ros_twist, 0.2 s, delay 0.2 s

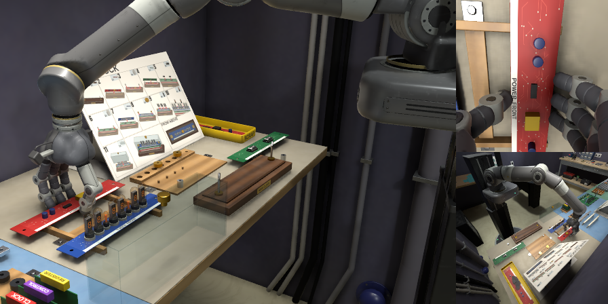R 750 244 30, 4 -1 -100, 98 -21 4, 50, tips 0 -38 176, 30 36 178, 0 36 178, -30 36 178. Base. Camera 135 1078 541, 27 -89 -36, -95 -30 3

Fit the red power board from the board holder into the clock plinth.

twist: {linear: {x: -0.093, y: -0.076, z: 0.133}, angular: {x: 0.00, y: 0.00, z: 0.00}}
gripper: {position: 0.036}
thumb: {thumb_x: 0.000, thumb_y: 0.000, thumb_z: 0.000}
index: {index_x: 0.000, index_y: 0.000, index_z: 0.000}
middle: {middle_x: 0.000, middle_y: 0.000, middle_z: 0.000}
ring: {ring_x: 0.000, ring_y: 0.000, ring_z: 0.000}
cmd_vel: {linear: {x: 0.000, y: 0.000}, angular: {z: 0.00}}
